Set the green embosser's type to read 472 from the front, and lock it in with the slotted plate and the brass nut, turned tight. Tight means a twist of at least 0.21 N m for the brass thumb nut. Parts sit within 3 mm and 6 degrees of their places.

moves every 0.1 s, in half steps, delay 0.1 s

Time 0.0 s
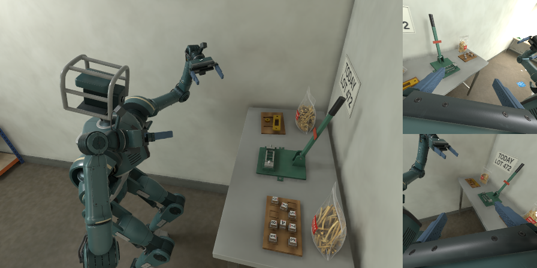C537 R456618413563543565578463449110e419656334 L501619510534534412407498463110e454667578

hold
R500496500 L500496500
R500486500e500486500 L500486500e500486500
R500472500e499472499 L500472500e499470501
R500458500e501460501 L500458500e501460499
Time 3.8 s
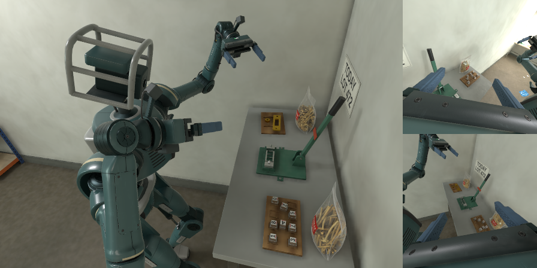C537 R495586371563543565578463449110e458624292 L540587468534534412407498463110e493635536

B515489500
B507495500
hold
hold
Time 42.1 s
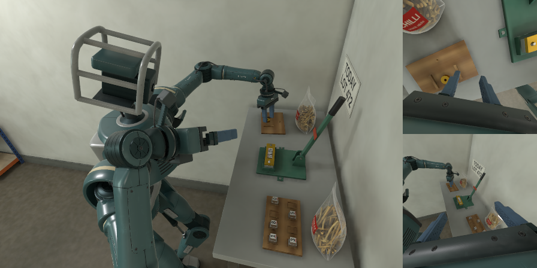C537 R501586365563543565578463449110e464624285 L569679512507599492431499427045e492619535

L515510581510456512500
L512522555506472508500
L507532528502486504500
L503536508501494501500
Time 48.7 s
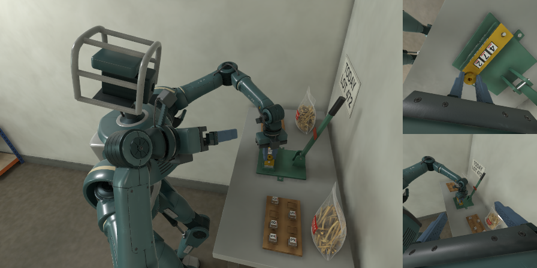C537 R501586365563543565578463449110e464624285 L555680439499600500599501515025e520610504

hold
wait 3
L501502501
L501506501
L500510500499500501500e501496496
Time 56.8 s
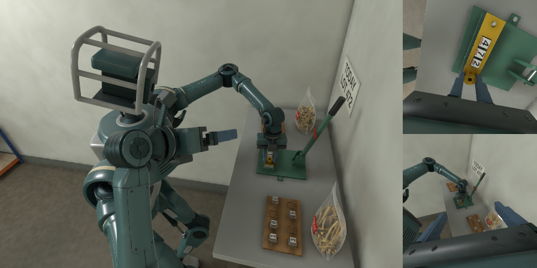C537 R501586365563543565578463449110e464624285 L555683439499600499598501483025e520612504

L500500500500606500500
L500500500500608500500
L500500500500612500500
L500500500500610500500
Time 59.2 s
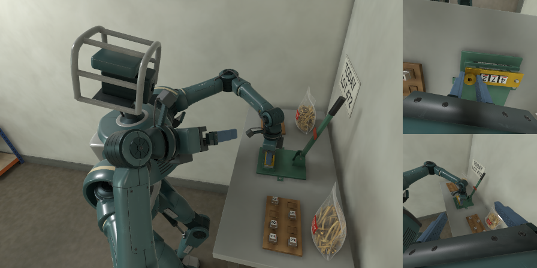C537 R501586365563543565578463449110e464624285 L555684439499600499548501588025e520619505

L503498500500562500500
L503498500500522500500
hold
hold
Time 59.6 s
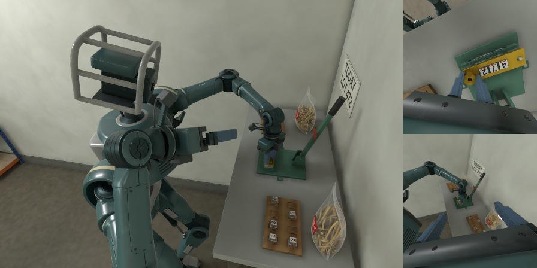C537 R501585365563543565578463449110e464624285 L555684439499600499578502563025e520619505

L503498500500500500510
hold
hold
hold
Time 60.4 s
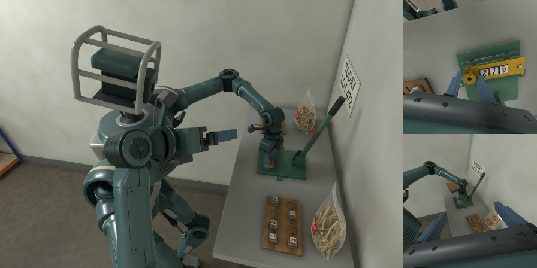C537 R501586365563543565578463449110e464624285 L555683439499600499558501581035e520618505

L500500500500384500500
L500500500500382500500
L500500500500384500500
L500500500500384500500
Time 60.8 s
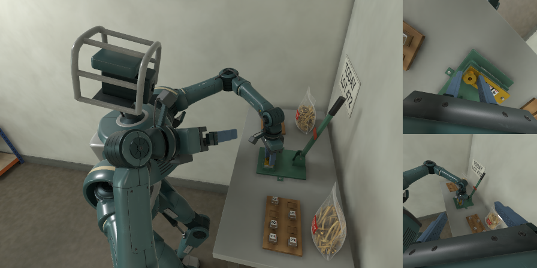C537 R501586365563543565578463449110e464624285 L555683439499600499484500599035e520617505

L500500500500382500500e501490496
L500500500500382500500
L500500500500382500500
L500500500500382500500
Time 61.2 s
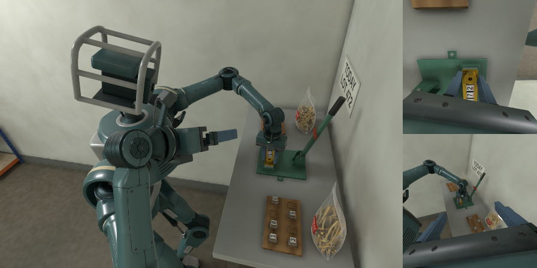C537 R501585365563543565578463449110e464624285 L555683439499600500413499550035e520616505

L500500500500382500500
L500500500500384500500e501492496
L500500500500384500500
L500498500500384500500
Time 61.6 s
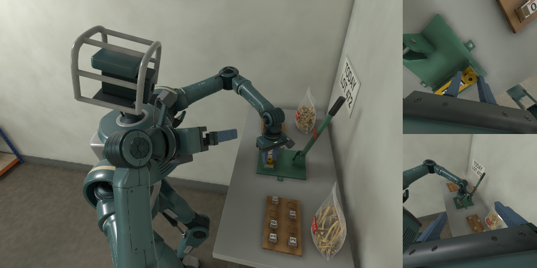C537 R501585365563543565578463449110e464624285 L555683439499600500412499453035e520616505

L500500500500384500500
L500500500500384500500e500490497
L500500500500384500500
L500500500500384500500
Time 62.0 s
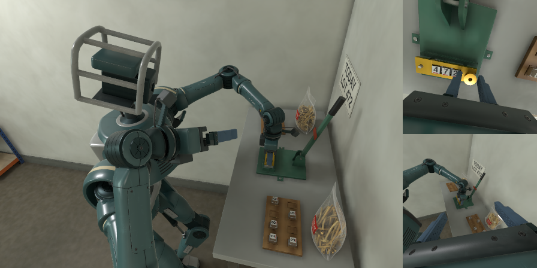C537 R501586365563543565578463449110e464624285 L555683439499600499482499402035e520614504

L500500500500382500500
L500500500500384500500
L499500499501384501500e500490497
L500500500501384501500
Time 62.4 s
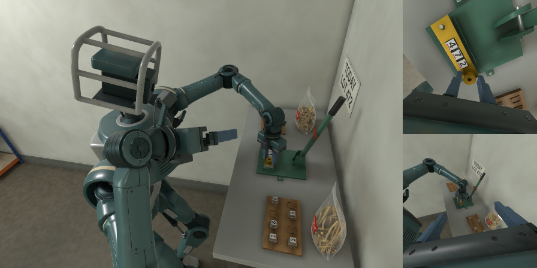C537 R501586365563543565578463449110e464624285 L555683439499600499565500424035e520614505

L500500500500388500500
L500500500500420500500
L500500500500454500465
L500500500500480500500
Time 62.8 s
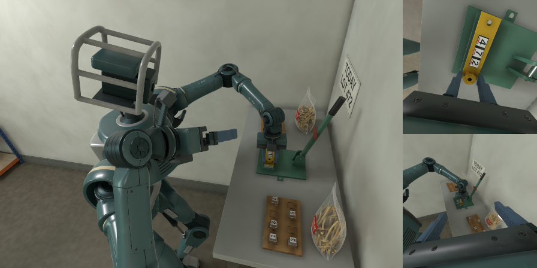C537 R501585365563543565578463449110e464624285 L555683439499600499598501481035e520612504

hold
hold
L501500501500508500500
L501500501500546500500
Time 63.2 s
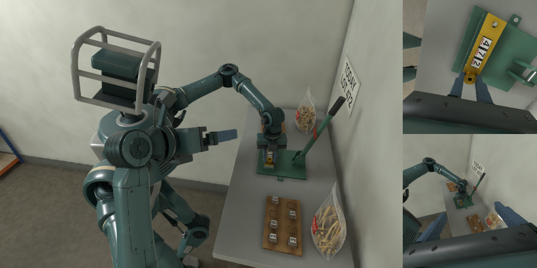C537 R501586365563543565578463449110e464624285 L555683439498600499599501489025e520612504

L501500501500588500500e500500500
L501500501500606500500
L501500501500610500500
L501498501500610500500
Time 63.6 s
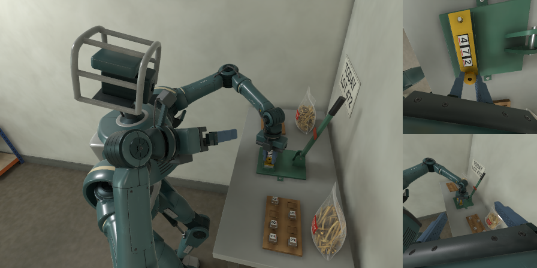C537 R501586364563543565578463449110e464624285 L555683439498600500579501438025e520613504

L501498501500610500500
L501498501499610499500e500500500
L501498501500610500500
L501498501500610500500
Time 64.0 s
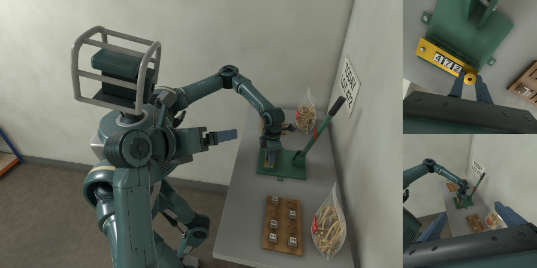C537 R501586364563543565578463449110e464624285 L555683439498600500495500400025e520614504

L501498501500610500500
L501498501500610500500
L501498501500610500500e500500500
L501498501500610500500
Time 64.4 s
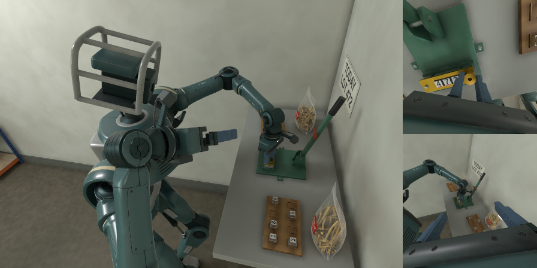C537 R501585365563543565578463449110e464624285 L555684439499600500422499437025e520616505

L501498501500612500500
L501498501500612500500
L501498501500610500500
L501498501500610500500e500500500
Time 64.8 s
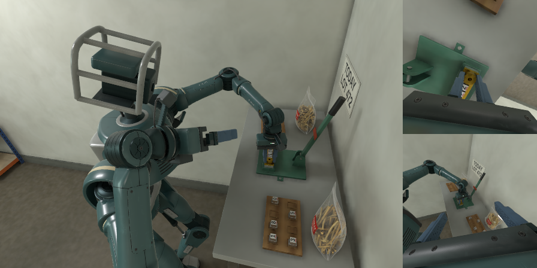C537 R501586365563543565578463449110e464624285 L555684439499600500401499517025e520617505

L501498501500610500500
L501498501500608500500
L501498501500610500500
L501498501500612500500
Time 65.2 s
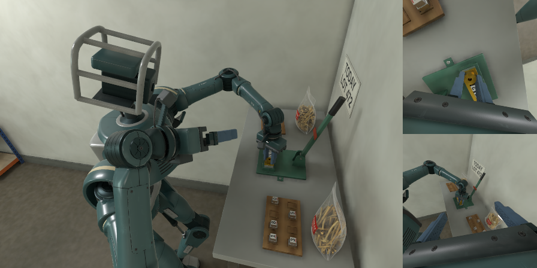C537 R501586365563543565578463449110e464624285 L555684439500600500447500585025e520617505

L501498501500610500500e500498500
L501498501500610500500
L501498501500610500500
L501498501500610500500
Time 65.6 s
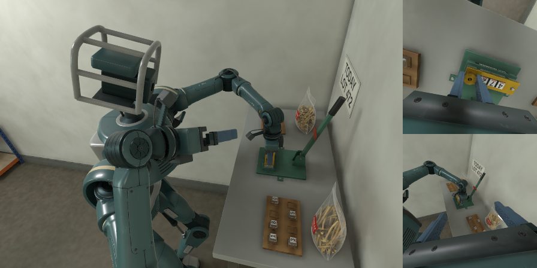C537 R501586365563543565578463449110e464623285 L555684439499600499528501596025e520618505

L501498501500604500500
L501496501500564500500
hold
hold
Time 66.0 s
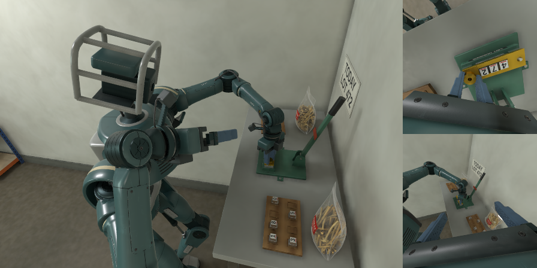C537 R501586365563543565578463449110e464624285 L555684439499600499577501564025e520619506

hold
L503496500500500500510
hold
L500498500
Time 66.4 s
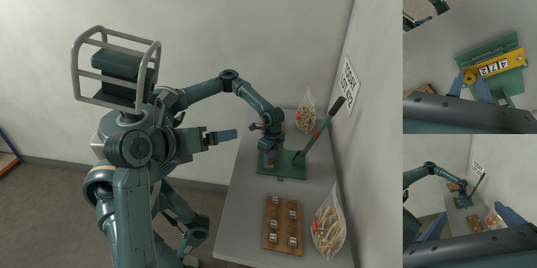C537 R501585365563543565578463449110e464623285 L555683439499600499578501563034e520619506

hold
L499502499500472500500e501492496
L500502500500424500500
L499500501500394500500
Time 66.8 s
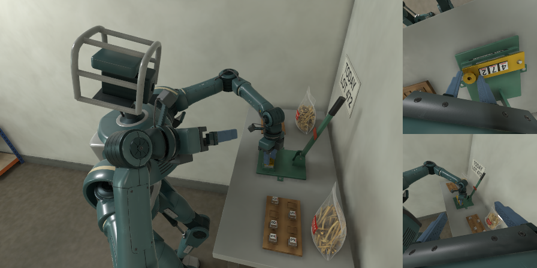C537 R501586365563543565578463449110e464624285 L555683439499600499572501569035e520618505

L499498501501384501500
L500500500501384501500
L500500500500382500500e501490496
L500500500500384500500
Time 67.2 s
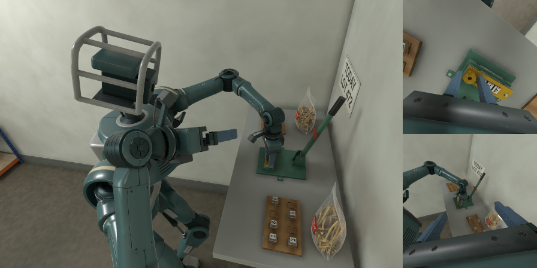C537 R501586365563543565578463449110e464624285 L555683439499600500485500599035e520618505

L499500499500384500500
L499502499500382500500
L500500500500384500500
L500500500500384500500e499494501
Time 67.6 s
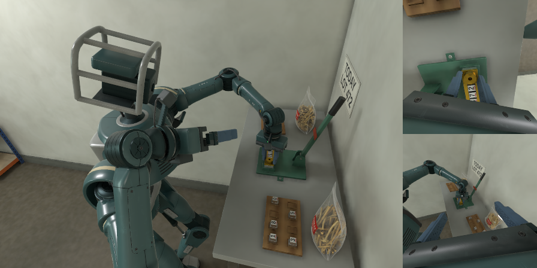C537 R501586365563543565578463449110e464624285 L555683439499600500413499550035e520617505

L500500500501382499500
L500500500501382499500
L500498500500382500500e499494501
L500498500500384500500
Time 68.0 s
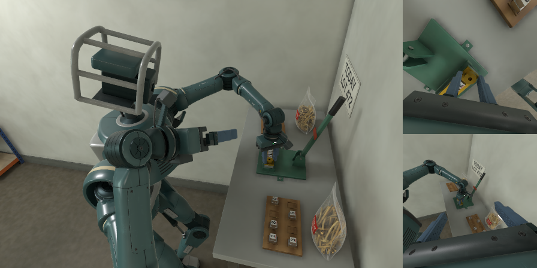C537 R501586365563543565578463449110e464624285 L555683439499600500404499474035e521616505

L500500500500384500500
L500502500500382500500e500490497
L500500500500384500500
L500498500500384500500
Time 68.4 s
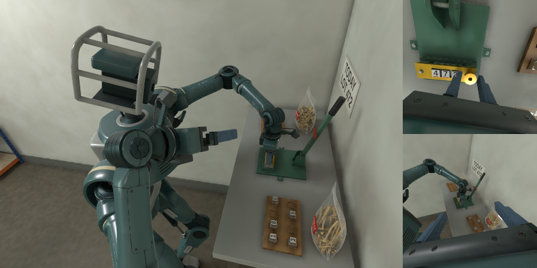C537 R501586365563543565578463449110e464624285 L555683439498600500460499408035e520614504

L500500500500384500500
L500500500500382500500
L500500500500384500500
L500500500501384501500e500490497
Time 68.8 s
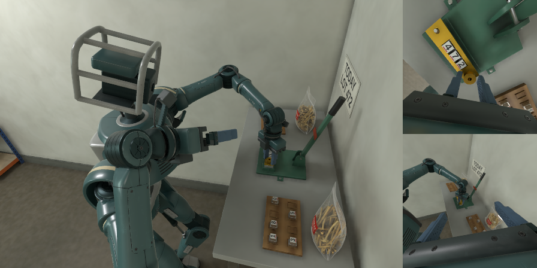C537 R501586365563543565578463449110e464624285 L555683439499600499547500411035e520614505

L500500500501382501500
L500500500501402499500
L500500500500438500500
L500500500500468500465
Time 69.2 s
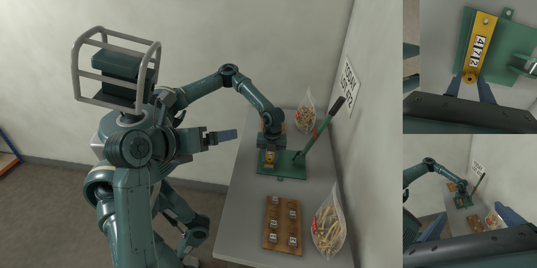C537 R501586365563543565578463449110e464624285 L555683439499600500597501475035e520612504

L500500500500488500500
hold
hold
hold
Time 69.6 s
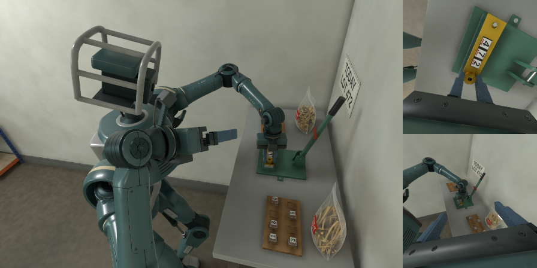C537 R501586365563543565578463449110e464624285 L555683439499600499599501490025e520612504

hold
L501500499500524500500
L501500499500570500500e500500500
L501500499500600500500
L500500500500610500500
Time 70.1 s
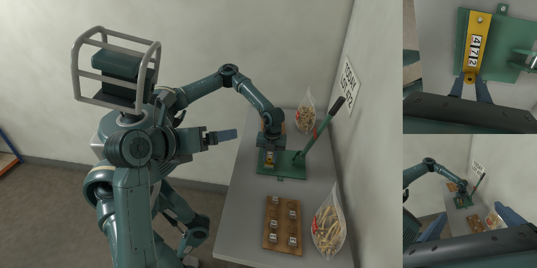C537 R501585365563543565578463449110e464624285 L555683439499600500590501456025e520612504

L500500500500610500500
L500500500500610500500e500502500
L500500500500612500500
L500500500500612500500
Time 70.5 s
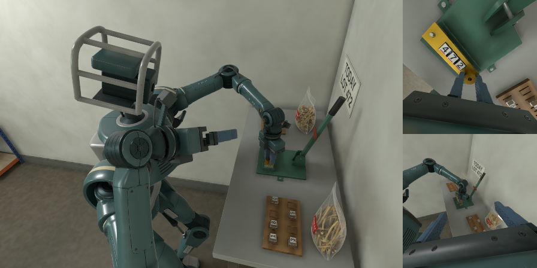C537 R501586365563543565578463449110e464624285 L555683439499600500527500404025e520613504

L500500500499610501500
L500498500499610501500
L500498500500610500500e500500500
L501498501500612500500
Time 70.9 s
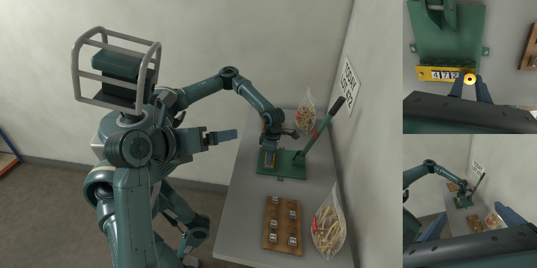C537 R501586365563543565578463449110e464624285 L555683439499600500455499411025e520615504

L501498501500610500500
L501498501500610500500
L501498501500610500500
L501498501500610500500e500500500
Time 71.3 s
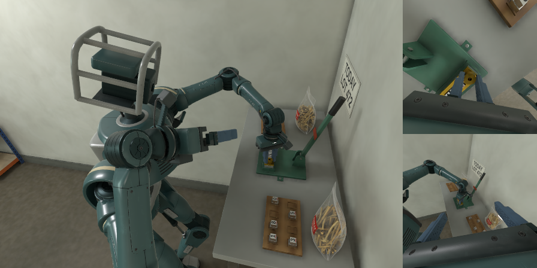C537 R501586365563543565578463449110e464624285 L555684439499600500403499475025e520616505

L501498501500610500500
L501498501500610500500
L501498501500612500500
L501498501500610500500e500498500
